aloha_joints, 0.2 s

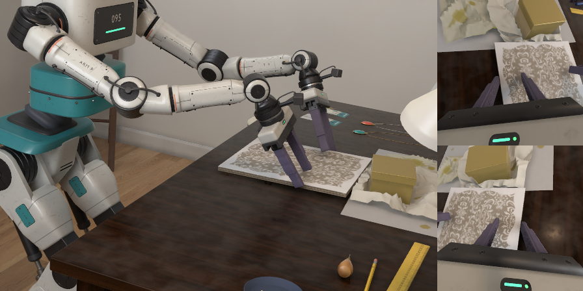R joints 64 1 -39 47 -143 69 30, 728 -31 35, 48 27 -83, 4 -96 -29, 62. L joints 58 17 -21 54 -138 76 9, 727 223 35, 47 -29 -83, -5 -95 30, 62. Torso joints 247. Camera 1155 -1714 676, -35 88 -32, 91 39 10
[1.013, 0.289, -0.375, 0.943, -2.416, 1.334, 0.156, 0.49, 1.122, 0.009, -0.684, 0.827, -2.498, 1.205, 0.526, 0.49, 0.247]

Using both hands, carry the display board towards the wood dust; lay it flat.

[0.982, 0.296, -0.364, 1.011, -2.390, 1.350, 0.176, 0.47, 1.090, 0.023, -0.681, 0.908, -2.485, 1.215, 0.551, 0.47, 0.247]
